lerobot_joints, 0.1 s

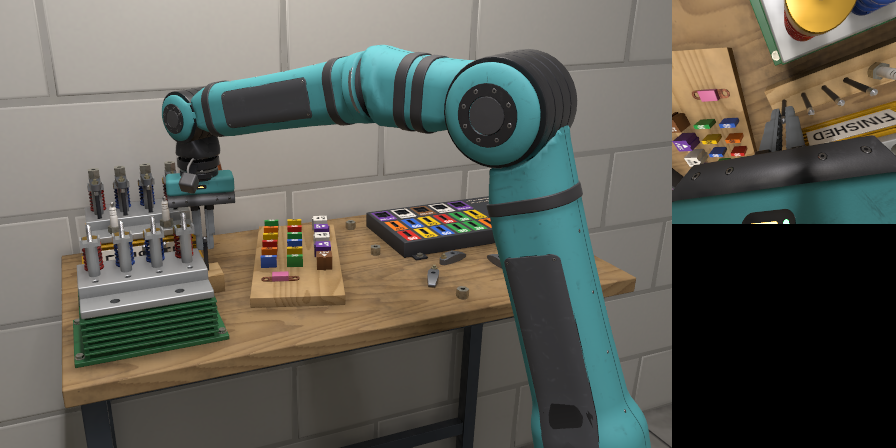R joints -22 13 89 0 78 39, 733 275 89, 0 0 -100, 28 96 0, 6. Base. Camera -335 613 531, 82 -46 -35, -49 -87 0
{"j1.pos": -22.3, "j2.pos": 13.1, "j3.pos": 89.3, "j4.pos": -0.1, "j5.pos": 77.7, "j6.pos": 38.6, "grip.pos": 6, "forward.pos": 0.0, "left.pos": 0.0, "turn_left.pos": 0.0}

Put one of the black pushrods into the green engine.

{"j1.pos": -22.3, "j2.pos": 12.9, "j3.pos": 88.4, "j4.pos": -0.1, "j5.pos": 78.8, "j6.pos": 38.6, "grip.pos": 0, "forward.pos": -0.2, "left.pos": 0.1, "turn_left.pos": 0.0}
